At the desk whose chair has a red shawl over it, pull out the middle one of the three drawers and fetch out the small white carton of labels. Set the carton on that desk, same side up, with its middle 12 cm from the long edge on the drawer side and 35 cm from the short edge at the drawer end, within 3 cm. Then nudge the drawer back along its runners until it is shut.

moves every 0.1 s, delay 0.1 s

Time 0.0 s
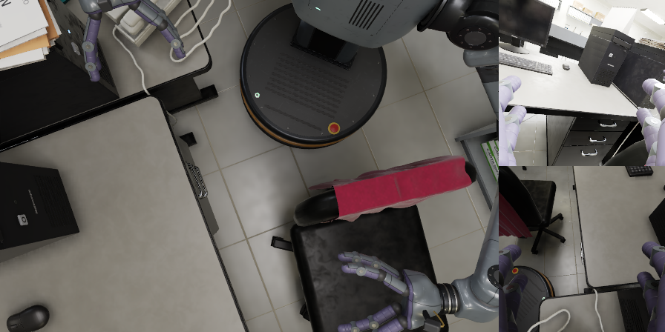C587 R441694317517573434404498472151t522413676i522587676m478587676r478413676e458679457 L549707194400507496494466594151t522588676i522412676m478412676r478588676e662733289

hold
L500499500
Re501497501 L500497500e500497500
R500501500e503494502 L500494500e500493500
Re504491502 L500491500e500490500
Re505489502 L500488500e500488500
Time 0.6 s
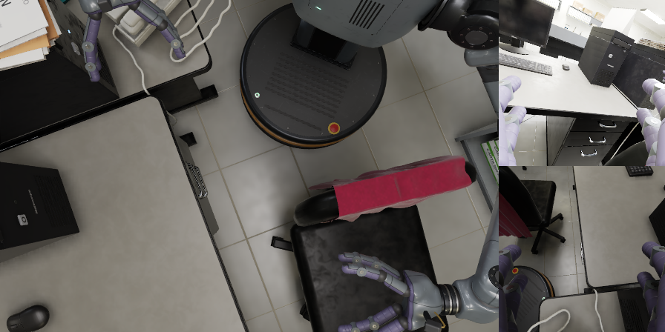C587 R441694317517573434404498472151t522413676i522587676m478587676r478413676e459677458 L549705194400507496494466594151t522588676i522412676m478412676r478588676e662731289

Re505486503 L500485500e500485500
Re506484503 L500483500e500483501
Re506482503 L500482501e500482501
Re506481503 L500481501e500481500
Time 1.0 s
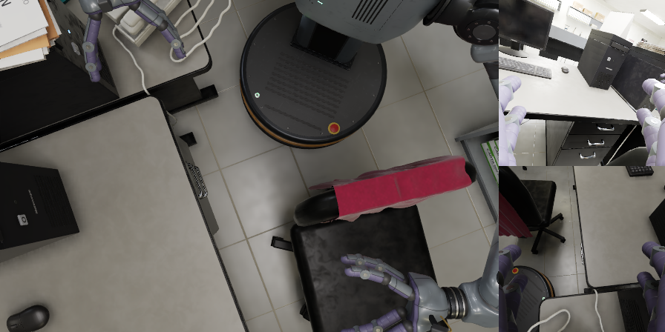C587 R441694317518573434404498472151t522413676i522587676m478587676r478413676e461670459 L549698194400507496494466594151t522588676i522412676m478412676r478588676e662723289

Re505480503 L500480500e500480500
Re505479502 L500480500e500479500
Re505479502 L500480500e500479500
Re504480502 L500481500e500480500
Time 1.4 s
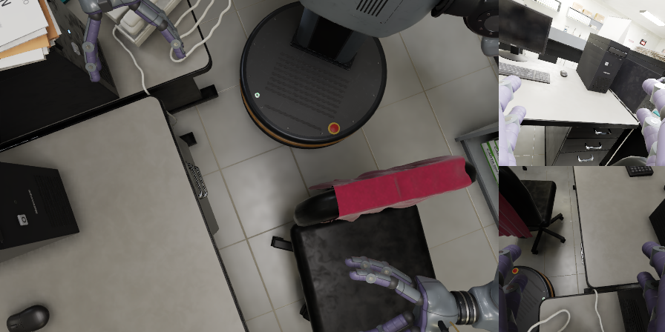C587 R441694317518573434404498472151t522413676i522587676m478587676r478413676e463661460 L549689194400507496494466594151t522588676i522412676m478412676r478588676e662714289

Re503481501 L500482500e500482500
Re502483501 L500483500e500484500
R500499500e502485501 L500485500e500485500
Re501487501 L500487500e500487500
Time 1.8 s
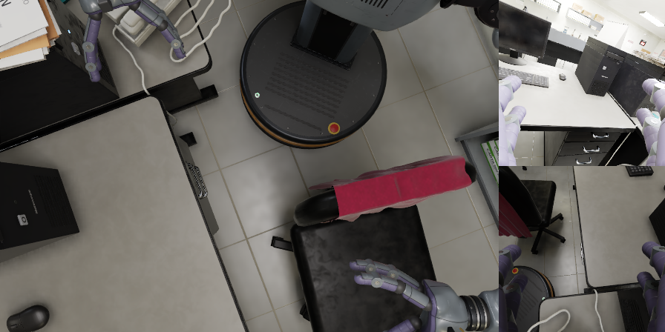C587 R441694317518573434404498472151t522413676i522587676m478587676r478413676e464653460 L549681194400507496494466594151t522588676i522412676m478412676r478588676e662707289

Re501490500 L500490500e500491500
R500499500e501493500 L500494500e500494500
L500496500e500497500
hold
